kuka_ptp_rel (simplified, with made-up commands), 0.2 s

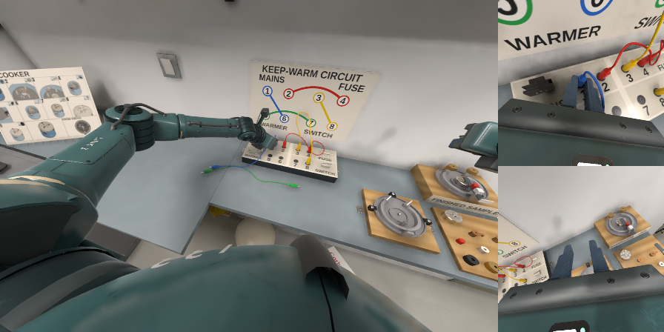R joints 126 72 -122 126 -133 68 -101, 513 -343 1174, 78 -21 -59, -26 -97 -1, 30. L joints 78 30 -101 75 56 -28 36, 666 99 959, 65 -36 -67, -50 -87 0, 13. Torso joints 481. Base. Head 18 47. Camera 105 24 1409, 65 21 -73, 31 -95 0

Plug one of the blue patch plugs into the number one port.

R: PTP_REL {A1 -0.03, A2 0.09, A3 -0.04, A4 0.08, A5 -0.10, A6 -0.02, A7 0.04}
L: PTP_REL {A1 0.20, A2 0.29, A3 0.29, A4 0.66, A5 -0.49, A6 -0.26, A7 0.29}
L: GRIP(0.4)
